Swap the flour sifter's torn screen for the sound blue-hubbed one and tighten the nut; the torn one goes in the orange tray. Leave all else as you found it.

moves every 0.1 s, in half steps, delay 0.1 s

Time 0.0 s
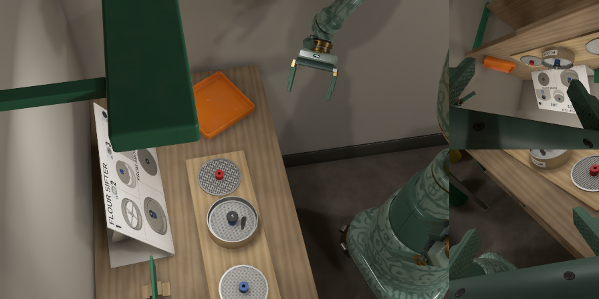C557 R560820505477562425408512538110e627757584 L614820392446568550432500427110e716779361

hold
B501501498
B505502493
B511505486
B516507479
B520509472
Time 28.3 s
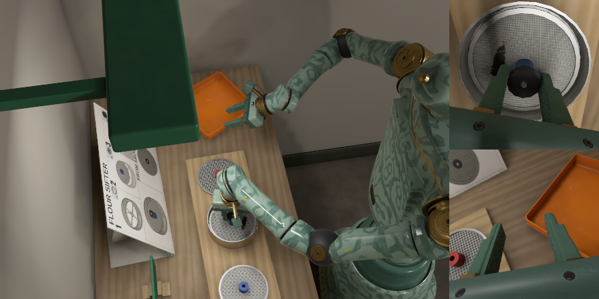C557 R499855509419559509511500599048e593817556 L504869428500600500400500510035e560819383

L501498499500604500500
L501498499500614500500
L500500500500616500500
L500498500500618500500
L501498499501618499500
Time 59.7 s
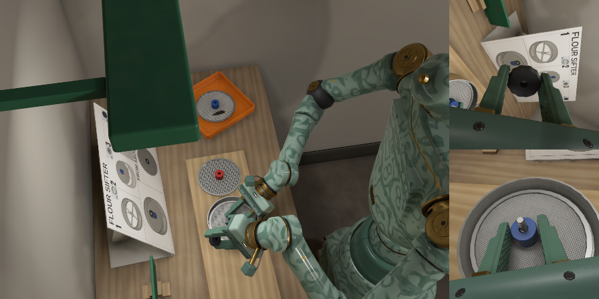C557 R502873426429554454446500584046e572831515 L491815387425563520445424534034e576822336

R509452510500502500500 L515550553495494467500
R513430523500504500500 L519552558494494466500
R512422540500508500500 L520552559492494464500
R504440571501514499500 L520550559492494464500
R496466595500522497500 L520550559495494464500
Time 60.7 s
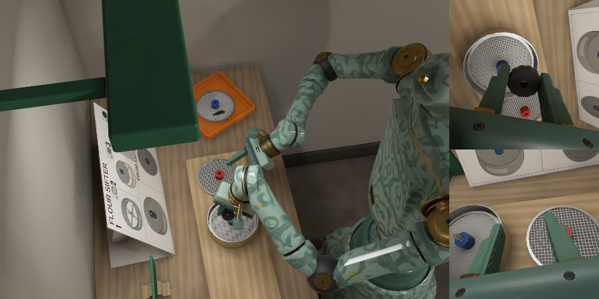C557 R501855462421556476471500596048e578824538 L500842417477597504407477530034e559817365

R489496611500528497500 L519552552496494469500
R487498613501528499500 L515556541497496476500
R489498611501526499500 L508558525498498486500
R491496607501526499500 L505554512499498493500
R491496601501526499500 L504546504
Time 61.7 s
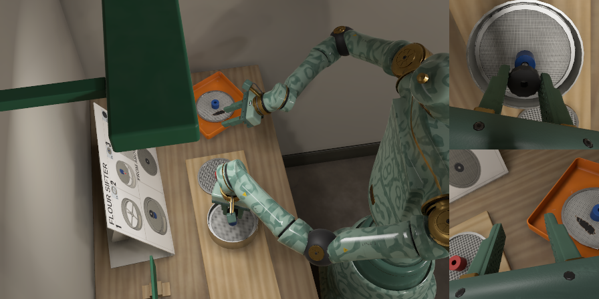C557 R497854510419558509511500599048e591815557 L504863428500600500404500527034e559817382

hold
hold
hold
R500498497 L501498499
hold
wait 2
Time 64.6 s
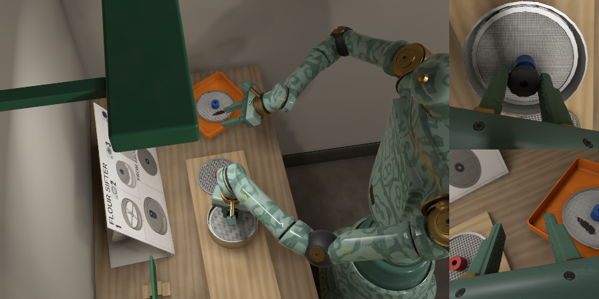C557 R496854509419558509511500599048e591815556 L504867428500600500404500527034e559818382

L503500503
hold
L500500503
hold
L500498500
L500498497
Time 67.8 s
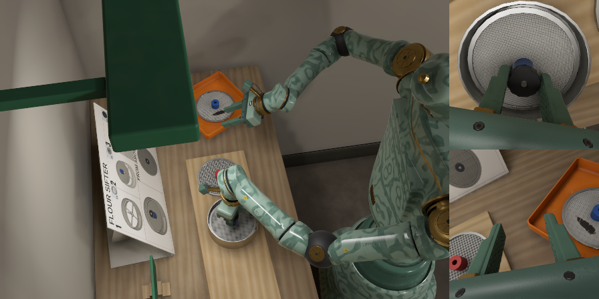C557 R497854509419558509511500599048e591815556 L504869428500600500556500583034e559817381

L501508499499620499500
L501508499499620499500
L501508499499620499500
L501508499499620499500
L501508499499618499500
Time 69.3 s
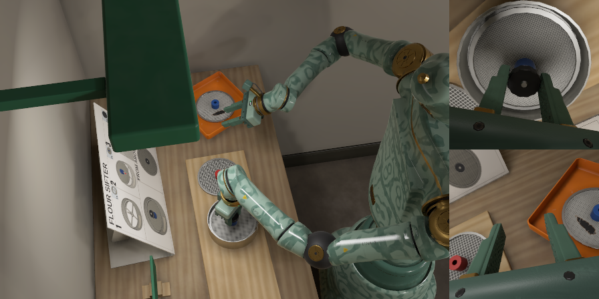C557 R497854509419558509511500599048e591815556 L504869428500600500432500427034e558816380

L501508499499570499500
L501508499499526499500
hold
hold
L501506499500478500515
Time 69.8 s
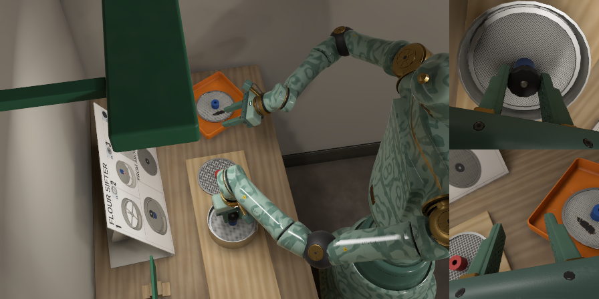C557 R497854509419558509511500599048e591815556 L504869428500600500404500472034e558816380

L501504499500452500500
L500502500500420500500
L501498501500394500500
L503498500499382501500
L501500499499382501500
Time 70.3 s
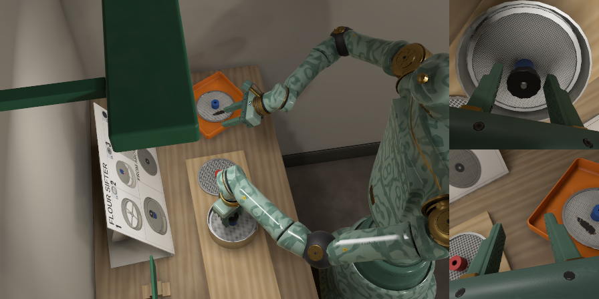C557 R497854509419558509511500599048e591815556 L504870428500600500433500426049e558816380

L500500500501382501500
L500498500501380501500
L500498500500380500500e497496500
L501498501500382500500
L501498499500382500500
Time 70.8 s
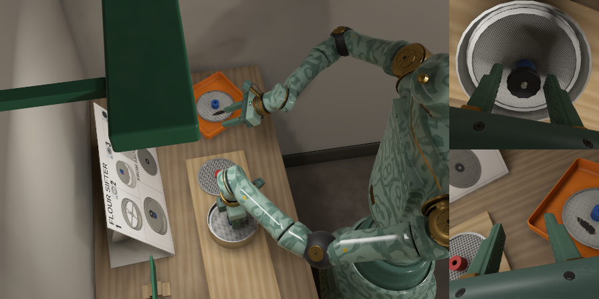C557 R497854509419558509511500599048e591815556 L504870428500600500537500407049e558816380

L501498499500380500500
L501498499500380500500
L501500501499380501500
L501500501499382501500
L501498499500382500500
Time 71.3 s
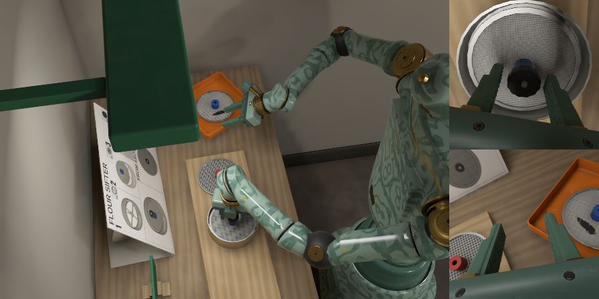C557 R497854509419558509511500599048e591815556 L504870428500600500600500491049e558817381

L501498499500380500500
L500498500500380500500
L500498500501382501500
L501498499500382503500
L501498499499380501500
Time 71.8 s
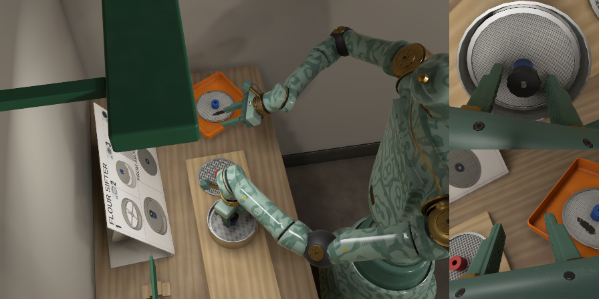C557 R497854509419558509511500599048e591815556 L504870428500600500553500585049e559817381

L501498501500380500500
L501500501500382500500
L501500499501392501477
L501498499501446501500
L500498500500510500500
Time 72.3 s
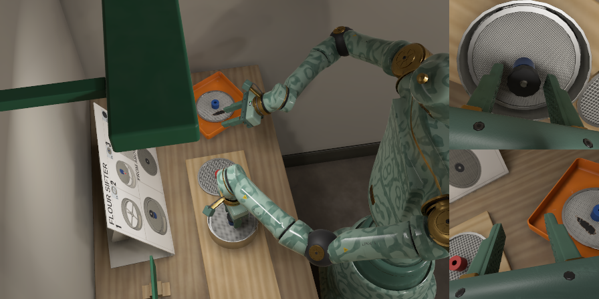C557 R497854509419558509511500599048e591815556 L504869428500600499458501591049e559818382

L500500500500566500500
L500502500500602500500
L500504500499618499500
L500504500499622499500
L500506500499622499500
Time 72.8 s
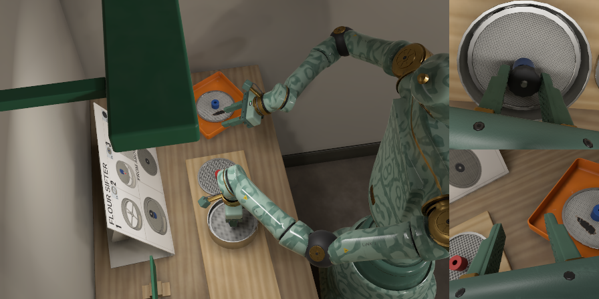C557 R497854509419558509511500599048e591815556 L504870428500600500496500600035e559818382

L500506500499620499500
L500506500499620499500
L500506500499620499500
L501506501499620499500
L501506501500622497500
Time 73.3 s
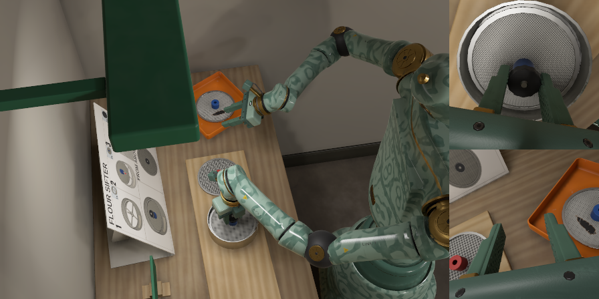C557 R497854509419558509511500599048e591815556 L504870428500600500593500537035e559817381

L501506501500622497500
L501506501501620499500
L501506501500620497500
L501506501499620499500
L501506501500620500500
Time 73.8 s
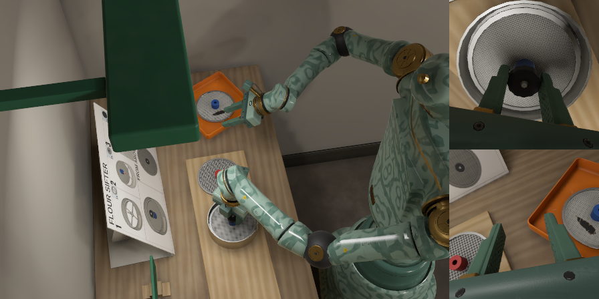C557 R497854509419558509511500599048e591815556 L504870428500600500574500432035e558817381

L503506500499622499500
L503506500499622499500
L503506500500620497500
L503506500500620497500
L503506500499620499500
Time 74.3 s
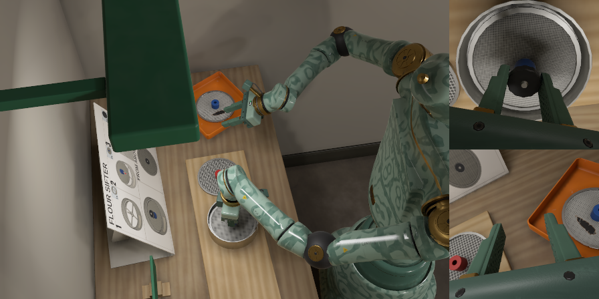C557 R497854509419558509511500599048e591815556 L504870428500600500471500404035e558816380

L503506500499622499500
L501506499499614499500
L501506499499572499500
hold
hold
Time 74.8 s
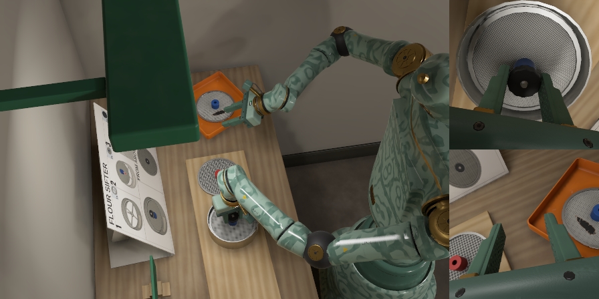C557 R497854509419558509511500599048e591815556 L504870428500600500405500470035e558816380

hold
L501504499500478500514
L501504499500450500500
L500500500500418500500
L501498501500394500500e497494500
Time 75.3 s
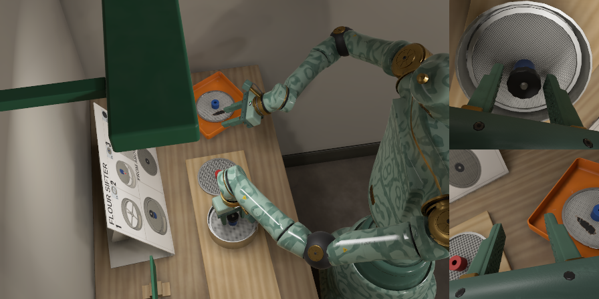C557 R497854509419558509511500599048e591815556 L504870428500600500410500456049e558816380

L503498500500384500500
L501500499500382500500
L500498500501380501500
L500498500500380503500
L501498499499382501500
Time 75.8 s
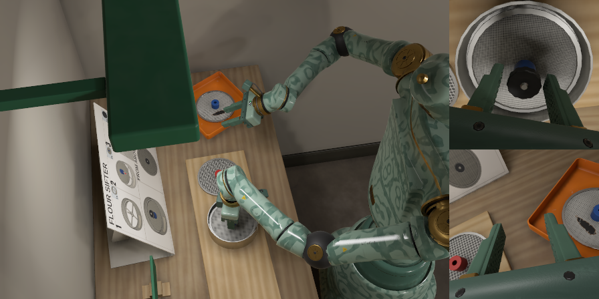C557 R497854509419558509511500599048e591815556 L504870428500600500493500400049e558816380

L503498500500382500500
L501498501500380500500
L500500500500380500500
L500500500500382500500
L501498499500382500500
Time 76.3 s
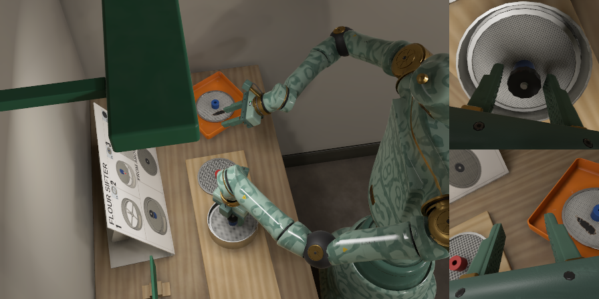C557 R497854509419558509511500599048e591815556 L504870428500600500586500449049e558816381

L501498499500380500500
L501498499499380501500
L503498500499382501500
L501498501501382501500
L500500500501380501500
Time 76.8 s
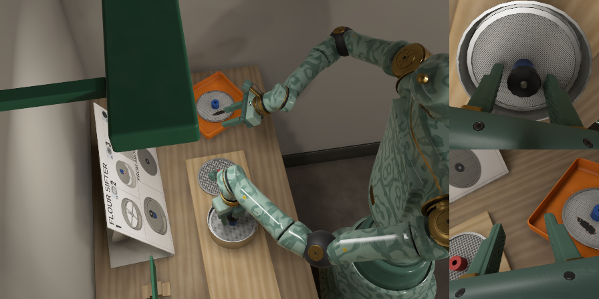C557 R497854509419558509511500599048e591815556 L504870428500600499584500554049e558817381

L501498499500380500500
L501498499500382500500
L500498500500382500500
L500498500500380500500
L501498501499390501477
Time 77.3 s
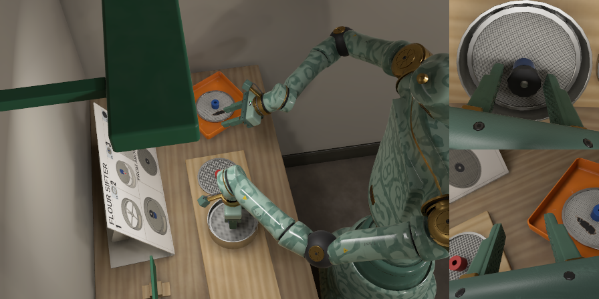C557 R497854509419558509511500599048e591815556 L504870428500600500489500599049e559818381

L503500500499446501500
L501500499500510500500
L500502500501568499500
L500504500501604499500
L500504500501618499493
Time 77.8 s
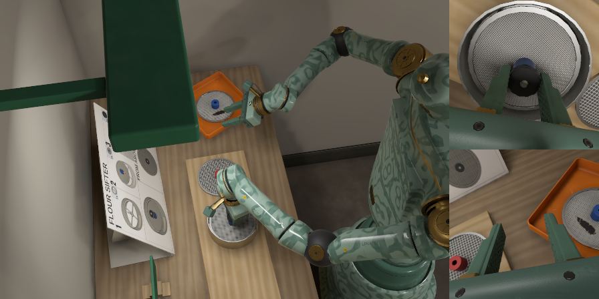C557 R497854509419558509511500599048e591815556 L504870428500600499465501593033e559818382

L500506500501620499500
L500506500501622499500
L500508500500622497500
L500508500500622497500
L500508500500622497500
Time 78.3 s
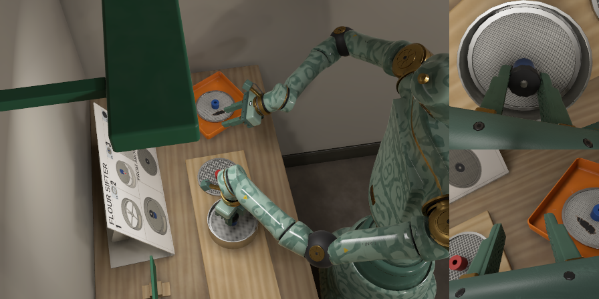C557 R497854509419558509511500599048e591815556 L504870428499600500559501581033e559817381

L501508499500620497500
L503508500500620497500
L503508500499622499500
L501508501499622499500
L501508501499622499500
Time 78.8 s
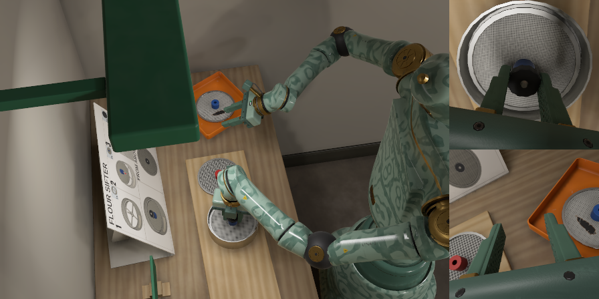C557 R497854509419558509511500599048e591815556 L504870428499600500596501471033e558817380

L503508500499622499500
L503508500499622499500
L503508500499622499500
L503508500499622499500
L501508499497622500500
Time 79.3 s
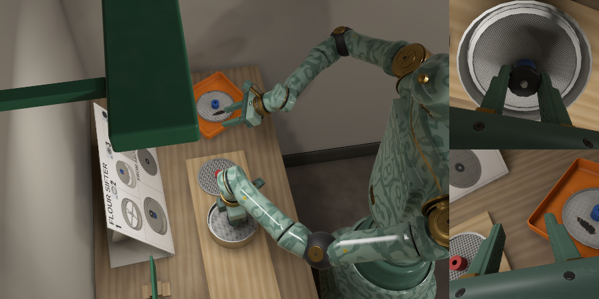C557 R497854509419558509511500599048e591815556 L504870428500600501516501401033e558816380

L501508499497620500500
L501508499497620500500
L501508499497622500500
L501508499497614500500
L501508499499572499500
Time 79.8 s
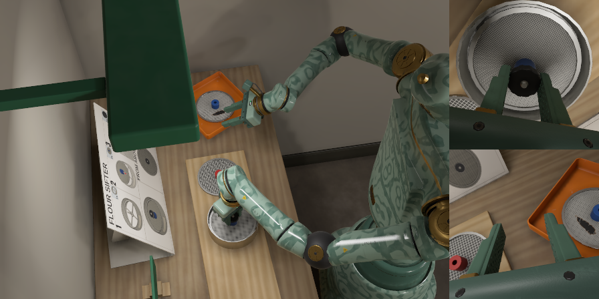C557 R497854509419558509511500599048e591815556 L504870428500600500418500443033e558816380

L501508499499528499500
hold
hold
L501506499500478500516
L501504499500450500500
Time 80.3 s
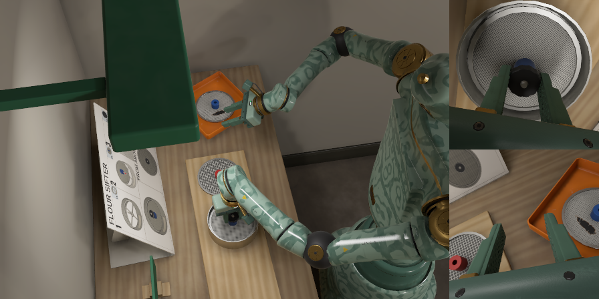C557 R497854509419558509511500599048e591815556 L504870428500600500404500472033e558816380

L500502500500418500500
L501498501500396500500e499492501
L503498500500384500500
L501498499499380501500
L501500499499380501500
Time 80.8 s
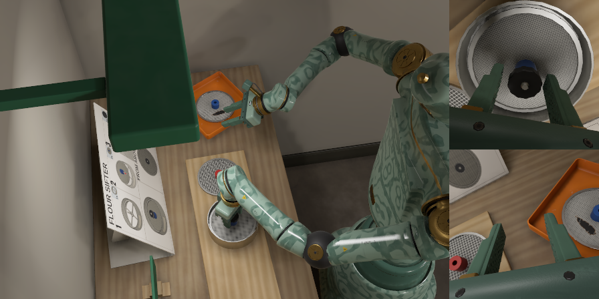C557 R497854509419558509511500599048e591815556 L504870428500600500451500413049e558815380

L500498500500382500500
L500498500500382500500
L500498500500380500500
L501500499499380501500
L501500499499382501500
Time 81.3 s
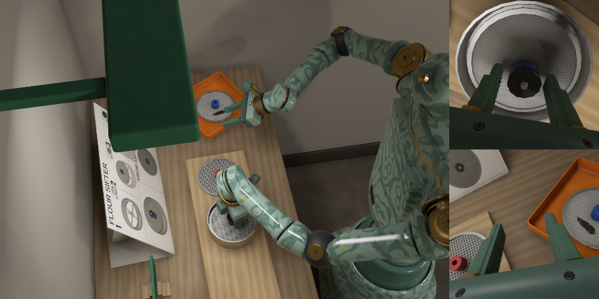C557 R497854509419558509511500599048e591815556 L504870428500600500556500417049e558816381

L503498500501382501500
L501498501501380501500
L500498500500380500500
L500498500500382500500
L501498499500382500500
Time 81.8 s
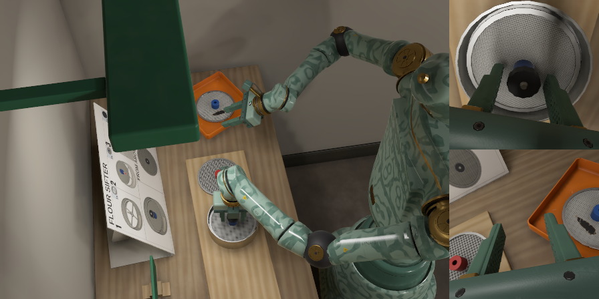C557 R497854509419558509511500599048e591815556 L504870428500600500599500513049e558816381

L501498499500380500500
L500498500499380501500e499496499
L500500500499382501500
L501498499501382501500
L503498500501380501500
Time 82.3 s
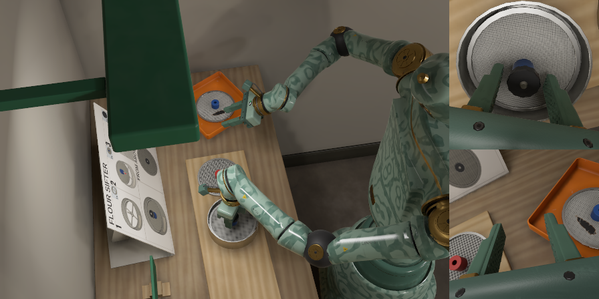C557 R497854509419558509511500599048e591815556 L504870428500600499533501594049e558816381

L501498499500380500500
L500498500500392500477
L500500500500446500500
L501500501500508500500
L503502500500564500500
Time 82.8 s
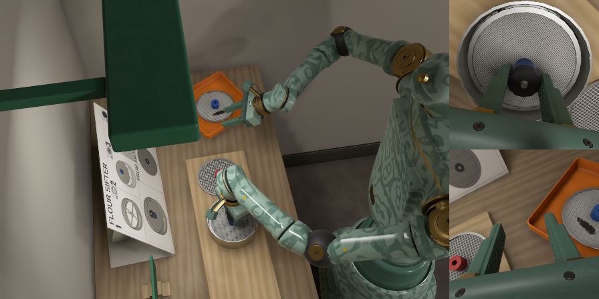C557 R497854509419558509511500599048e591815556 L504870428500600500445501584034e559817381

L503504500500600500500
L501504499500614500500
L501506499501616499500
L501508499500614497500
L501508499499614499500
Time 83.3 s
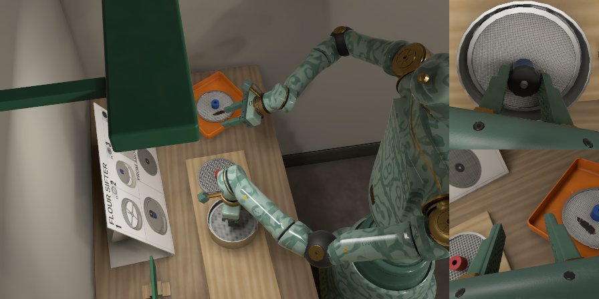C557 R497854509419558509511500599048e591815556 L504870428500600500525500597034e559817381

L501508499499616499500
L501508499499616499500
L501508499499616499500
L501508499500616500500
L501508499500616500500
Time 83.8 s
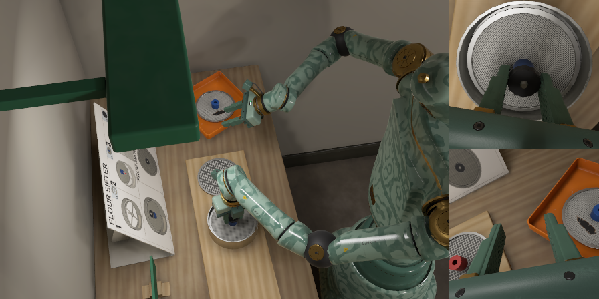C557 R497854509419558509511500599048e591815556 L504870428500600500597500525034e558816381

L501508499499616499500
L501508499499616499500
L501508499499614499500
L501508499499614499500
L501508499499612499500
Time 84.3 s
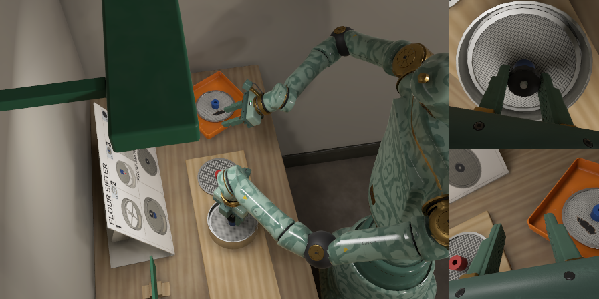C557 R497854509419558509511500599048e591815556 L504870428500600500569500428034e558816380

L501510499499592499500
L501512499499566499500
L501510499500534500500
L501510499500512500500
L501510499499504499493
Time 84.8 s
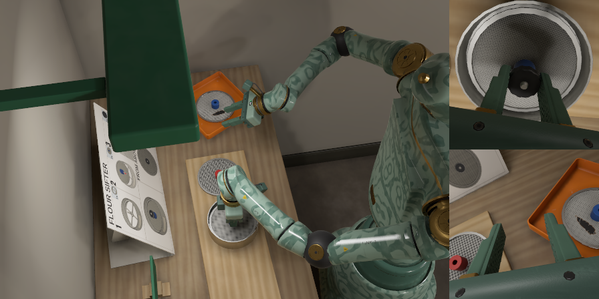C557 R497854509419558509511500599048e591815556 L504870428500600500506500400033e558816380

hold
hold
hold
L501510499499518499500
L501510499499534499500
L501510499499526499500
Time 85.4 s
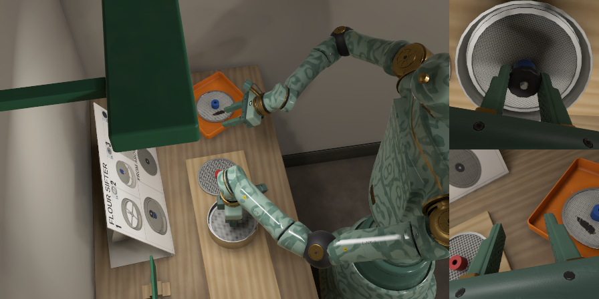C557 R497854509419558509511500599048e591815556 L504870428500600500500500400032e558816380

hold
hold
L500500500500500500500
hold
hold
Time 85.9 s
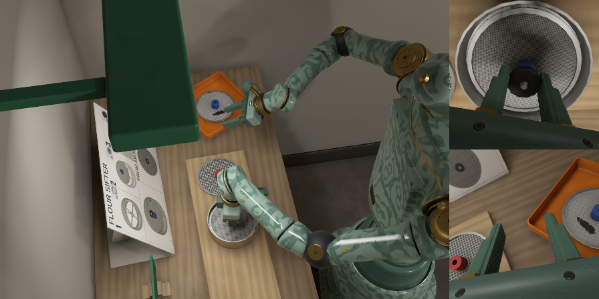C557 R497854509419558509511500599048e591815556 L504870428500600500490500401032e558816380

hold
L500500500500500500518
hold
hold
hold
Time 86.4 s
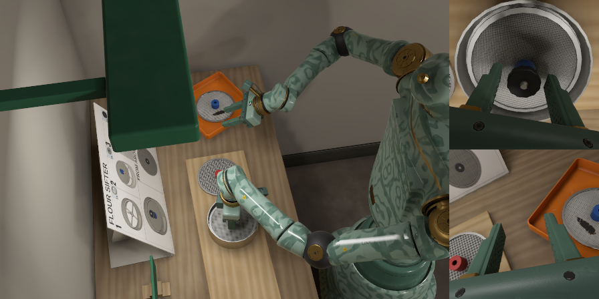C557 R497854509419558509511500599048e591815556 L504871428500600500490500401050e558816380

L500498500500500500519
L501484499500502500500
L503464500500504500500
L503444497503502503500
L500434494505500506500
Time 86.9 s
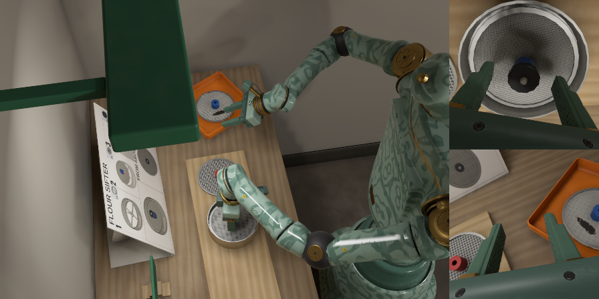C557 R496854509419558509511500599048e591815556 L504867428500600500488500401069e557815379

L500440484512500516500
L497450476520500525500
L498460470525498531500
L496466469528498534500
L498468467527500537500
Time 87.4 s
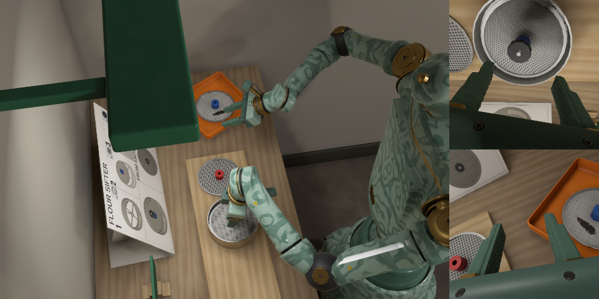C557 R497854509419558509511500599048e591815556 L503852423482597513488511401069e559816364

L498468467527500537500
L498466467527498537500
L498466467529498539500
L498466467526500536500
L499468469524500533500e559530455
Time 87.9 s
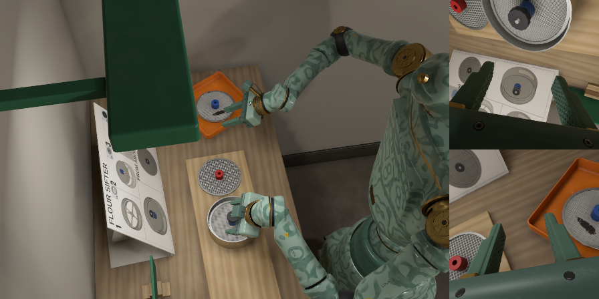C557 R497854509419558509511500599048e591815556 L503843415451579536482531407069e573826344

L499474474520500528500
L500480482516500521500
L501488489509500513500
hold
L500498500
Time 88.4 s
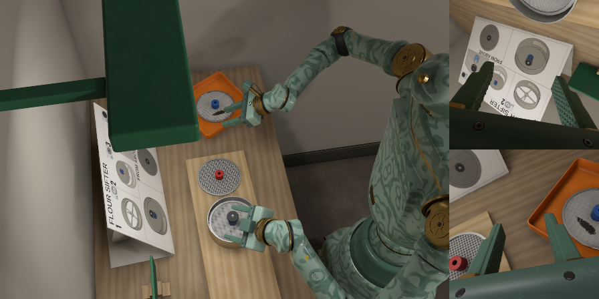C557 R497854509419558509511500599048e591815556 L503837409436560547474540412069e585831335

hold
hold
hold
hold
hold
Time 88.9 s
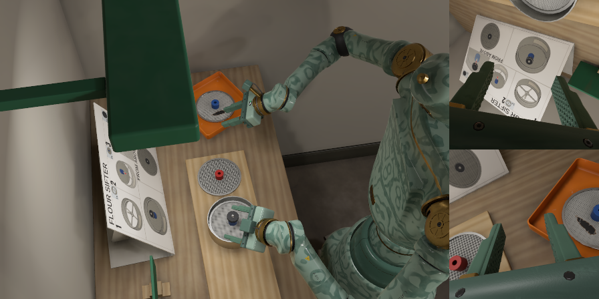C557 R497854509419558509511500599048e591815556 L502837409435560547474541412069e585831335

hold
hold
hold
hold
hold
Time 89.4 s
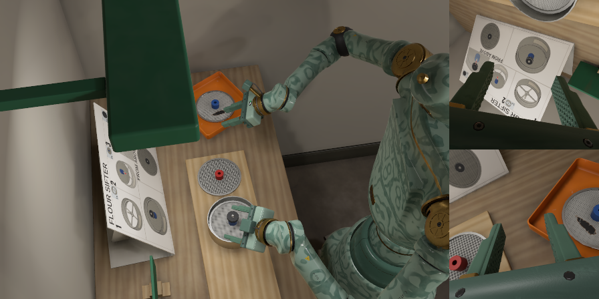C557 R497854509419558509511500599048e591815556 L502837409435560547474541412069e585831335

done
